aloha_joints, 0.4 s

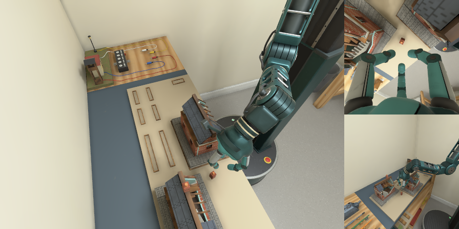R joints -40 16 92 -29 -69 -140, 478 251 140, 13 2 -99, -99 -1 -13, 33, tips 0 -25 153, 22 13 152, -21 12 152. Torso joints 799. Base. Camera 707 403 705, -24 -55 -80, -90 44 -4
[-0.691, 0.273, 1.603, -0.508, -1.208, -2.439, 0.23, 0.000, -0.025, 0.153, 0.022, 0.013, 0.152, -0.021, 0.012, 0.152, 0.799, 0.000, 0.000, 0.000]

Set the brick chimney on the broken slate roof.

[-0.633, 0.310, 1.337, -0.441, -0.974, -2.495, 0.23, 0.000, -0.025, 0.153, 0.022, 0.012, 0.152, -0.022, 0.013, 0.152, 0.799, 0.000, 0.000, 0.000]
